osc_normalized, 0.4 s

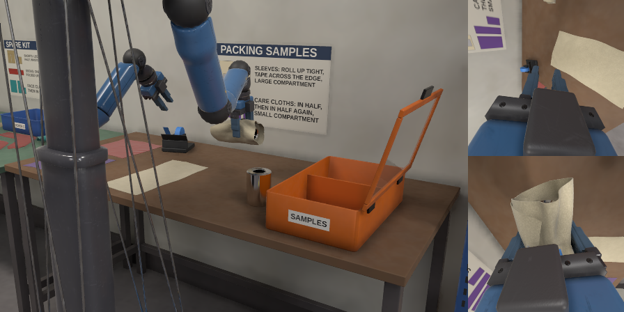R 610 -42 182, 12 0 -99, -99 0 -12, 82. L 449 191 282, 67 0 -74, -74 0 -67, 30. Base. Camera -844 -961 560, 80 53 -27, 55 -83 0

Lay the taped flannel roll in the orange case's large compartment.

[0.000, -0.002, 0.001, 0.000, 0.000, 0.000, -0.53, 0.000, 0.000, 0.000, 0.000, 0.000, 0.000, 0.36, -0.032, -0.102, 0.000]
